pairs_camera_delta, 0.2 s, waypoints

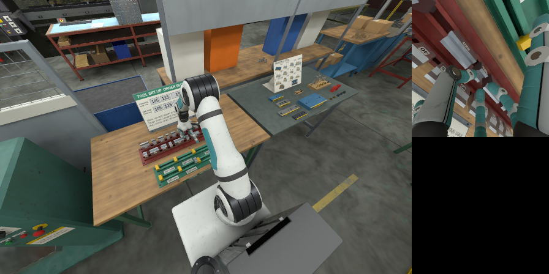R -143 -22 1012, 0 62 79, -88 37 -29, 30, tips 0 -23 147, 111 -36 130, 13 19 146, -13 18 146, -112 -36 130. Camera 877, 0 -61 -79

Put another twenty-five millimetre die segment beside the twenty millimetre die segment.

position x=+0 y=+3 z=+5 grip=-1 thumb thumb_x=+0 thumb_y=+0 thumb_z=+0 index index_x=+1 index_y=+0 index_z=-1 middle middle_x=+0 middle_y=-1 middle_z=+0 ring ring_x=+0 ring_y=+0 ring_z=-1 little little_x=+0 little_y=+0 little_z=+0
